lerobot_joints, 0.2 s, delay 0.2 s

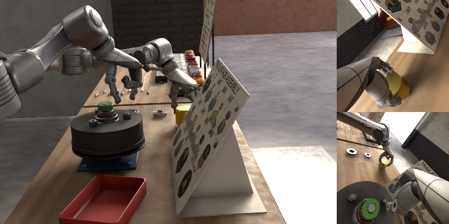R joints 89 46 -63 109 74 -73 47, 649 5 186, 0 0 -100, 79 61 0, 17, tips 15 27 134, 17 73 135, 7 48 81, -11 44 71. L joints 70 52 -54 76 77 -61 7, 819 271 51, 0 0 -100, -87 50 0, 60, tips 12 -13 134, 26 -90 136, 6 -89 136, -11 -47 60. Torso joints 544. Base. Camera 789 -1104 487, -2 95 -30, 100 1 -4
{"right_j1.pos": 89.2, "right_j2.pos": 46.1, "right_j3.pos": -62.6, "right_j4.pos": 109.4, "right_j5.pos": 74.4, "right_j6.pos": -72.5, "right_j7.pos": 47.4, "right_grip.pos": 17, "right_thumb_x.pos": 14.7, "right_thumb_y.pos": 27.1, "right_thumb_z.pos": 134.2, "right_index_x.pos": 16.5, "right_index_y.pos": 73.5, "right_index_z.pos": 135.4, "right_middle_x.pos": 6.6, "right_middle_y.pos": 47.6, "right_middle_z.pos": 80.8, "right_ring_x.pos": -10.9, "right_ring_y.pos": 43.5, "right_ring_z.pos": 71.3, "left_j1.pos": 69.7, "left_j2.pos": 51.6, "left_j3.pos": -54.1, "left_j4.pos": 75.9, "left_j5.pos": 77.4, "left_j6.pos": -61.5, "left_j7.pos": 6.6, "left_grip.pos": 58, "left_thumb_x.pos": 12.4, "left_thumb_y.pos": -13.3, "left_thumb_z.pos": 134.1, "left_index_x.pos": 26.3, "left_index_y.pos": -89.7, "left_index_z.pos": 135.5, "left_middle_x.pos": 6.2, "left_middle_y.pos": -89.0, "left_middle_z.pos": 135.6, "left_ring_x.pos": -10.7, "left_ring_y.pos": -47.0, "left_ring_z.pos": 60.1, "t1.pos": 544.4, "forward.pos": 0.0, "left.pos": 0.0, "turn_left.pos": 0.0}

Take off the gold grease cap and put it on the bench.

{"right_j1.pos": 89.1, "right_j2.pos": 46.1, "right_j3.pos": -62.6, "right_j4.pos": 109.6, "right_j5.pos": 74.1, "right_j6.pos": -72.3, "right_j7.pos": 47.6, "right_grip.pos": 17, "right_thumb_x.pos": 14.5, "right_thumb_y.pos": 27.1, "right_thumb_z.pos": 134.2, "right_index_x.pos": 16.4, "right_index_y.pos": 73.8, "right_index_z.pos": 135.4, "right_middle_x.pos": 6.5, "right_middle_y.pos": 47.5, "right_middle_z.pos": 80.8, "right_ring_x.pos": -10.9, "right_ring_y.pos": 43.4, "right_ring_z.pos": 71.5, "left_j1.pos": 68.8, "left_j2.pos": 51.4, "left_j3.pos": -54.3, "left_j4.pos": 76.2, "left_j5.pos": 76.3, "left_j6.pos": -60.5, "left_j7.pos": 7.5, "left_grip.pos": 59, "left_thumb_x.pos": 12.4, "left_thumb_y.pos": -12.1, "left_thumb_z.pos": 134.1, "left_index_x.pos": 26.2, "left_index_y.pos": -90.8, "left_index_z.pos": 135.5, "left_middle_x.pos": 6.3, "left_middle_y.pos": -90.2, "left_middle_z.pos": 135.6, "left_ring_x.pos": -10.7, "left_ring_y.pos": -47.0, "left_ring_z.pos": 60.1, "t1.pos": 544.4, "forward.pos": 0.0, "left.pos": 0.0, "turn_left.pos": 0.0}
